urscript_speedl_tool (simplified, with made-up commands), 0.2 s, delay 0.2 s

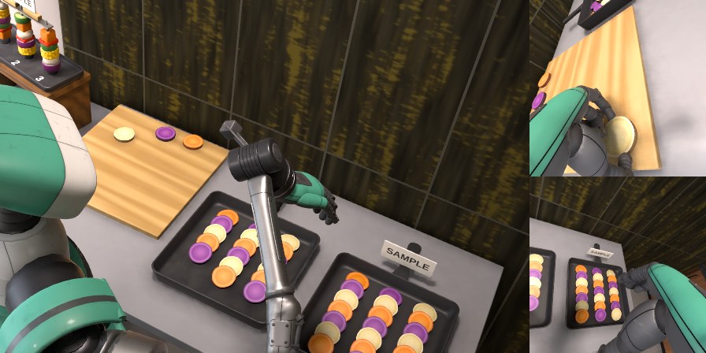R 139 882 829, 0 100 0, 85 0 53, 96, tips 15 -12 123, 21 106 124, 4 106 125, -13 107 122, -28 104 102. L -382 1260 1289, 0 100 0, -99 0 12, 31, tips 15 -15 112, 15 -78 112, 6 -43 70, -10 -40 62, -21 -40 56. Base. Camera 1278, 7 68 73, 99 -10 0

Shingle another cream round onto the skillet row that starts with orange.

right: speedl(in_tool([0.000, 0.000, 0.000, 0.00, 0.00, 0.00]), a=5)
right: rq_move(0)
right: set_thumb([0.000, 0.000, 0.000])
right: set_index([0.000, 0.000, 0.000])
right: set_middle([0.000, 0.000, 0.000])
right: set_ring([0.000, 0.000, 0.000])
right: set_little([0.000, 0.000, 0.000])
left: speedl(in_tool([0.013, -0.022, -0.040, 0.00, 0.00, 0.00]), a=5)
left: rq_move(215)
left: set_thumb([0.000, 0.000, 0.000])
left: set_index([0.000, 0.000, 0.000])
left: set_middle([0.000, 0.000, -0.010])
left: set_ring([0.001, -0.005, -0.007])
left: set_little([-0.004, 0.001, -0.010])
set_base([0.000, 0.000, 0.00])
